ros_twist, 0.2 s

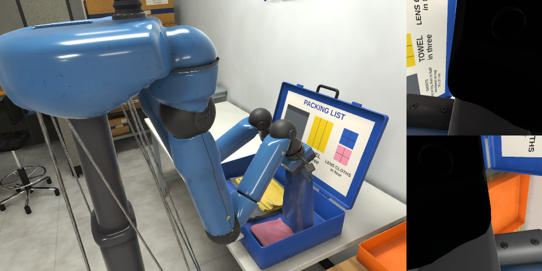R 510 -117 297, 51 1 -86, 86 0 51, 2. L 509 -2 297, 52 0 -86, -86 0 -52, 2. Base. Camera -82 -726 850, 32 84 -43, 92 -38 -7

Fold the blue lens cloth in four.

right_twist: {linear: {x: 0.000, y: 0.000, z: 0.000}, angular: {x: 0.00, y: 0.00, z: 0.00}}
right_gripper: {position: 0.003}
left_twist: {linear: {x: 0.000, y: 0.000, z: 0.000}, angular: {x: 0.00, y: 0.00, z: 0.00}}
left_gripper: {position: 0.003}
cmd_vel: {linear: {x: 0.000, y: 0.000}, angular: {z: 0.00}}
